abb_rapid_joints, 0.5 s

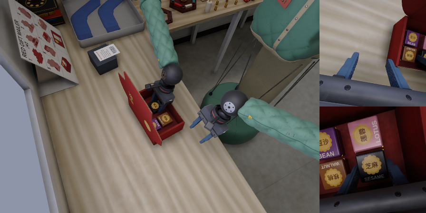R joints 81 30 -103 106 58 -71 82, 758 -19 805, 31 1 -95, 3 -100 0, 57. L joints 92 56 -107 124 57 -65 80, 708 221 914, 43 -7 -90, 3 -100 9, 60. Torso joints 681. Base. Camera 1031 410 1694, -28 -41 -87, -87 49 5
T_ROB_R: MoveAbsJ [81.1,30.4,-103.5,105.7,58.2,-71.1,81.9], vmax, fine, tool0;
T_ROB_R: g_MoveTo 57.3;
T_ROB_L: MoveAbsJ [92.0,56.1,-107.3,124.3,56.9,-65.1,80.4], vmax, fine, tool0;
T_ROB_L: g_MoveTo 59.7;
Set_torso [680.5];
Set_base [0.0,0.0,0.0];

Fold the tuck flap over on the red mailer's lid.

T_ROB_R: MoveAbsJ [87.0,33.3,-100.4,111.3,65.3,-75.5,77.5], vmax, fine, tool0;
T_ROB_R: g_MoveTo 72.3;
T_ROB_L: MoveAbsJ [91.9,56.0,-107.4,124.3,57.1,-65.3,80.4], vmax, fine, tool0;
Set_torso [682.6];
Set_base [0.0,-0.1,0.0];
